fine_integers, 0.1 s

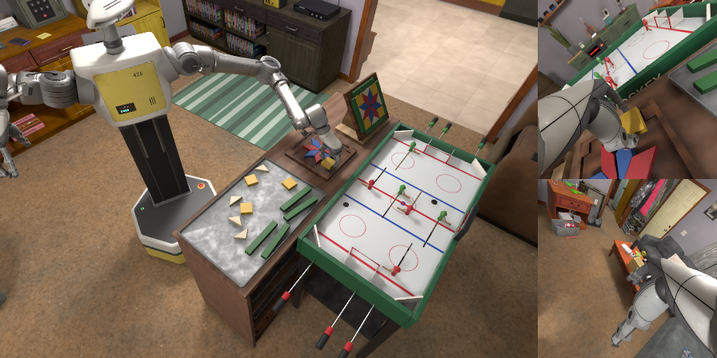R 376 -367 437, -1 0 -100, 91 -42 0, 104, tips 9 -10 133, 25 112 135, 7 113 135, -11 113 131. L 547 679 57, 1 0 -100, -92 -38 -1, 29, tips 13 -20 134, 17 -81 136, 7 -48 69, -11 -45 62. Base. Camera 1293 -21 1129, -56 30 -77, 46 89 0
37558,-36712,43699,-26460,-16907,81,10370,876,-998,13307,2489,11226,13492,652,11268,13534,-1138,11309,13134,54703,67860,5745,-26044,17427,-67,2893,1349,-1951,13387,1659,-8113,13550,683,-4814,6913,-1057,-4535,6222,0,0,0

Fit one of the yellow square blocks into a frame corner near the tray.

37585,-36702,43695,-26446,-16898,68,10370,877,-993,13309,2491,11221,13493,655,11266,13535,-1140,11305,13136,54687,67959,5075,-26120,17316,-194,1391,1438,-2674,13317,1724,-7438,13461,698,-4801,6964,-1130,-4465,6262,-1,-7,-1
